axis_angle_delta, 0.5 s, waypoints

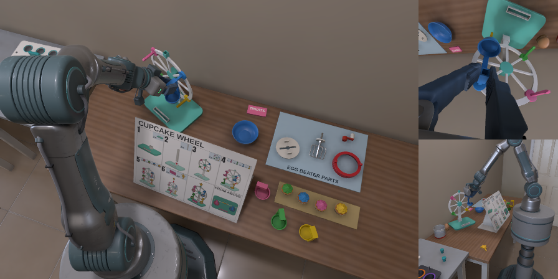R 571 104 274, 55 -21 -81, 39 92 3, 15. Base. Camera 41 -287 1161, 39 19 -90, 37 -93 -3

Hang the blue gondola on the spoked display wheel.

position: 2.5 -1.0 0.0; rotation: -0.45 0.67 0.59 0.1; gripper: 0.0
base: 0.0 0.0 0.0
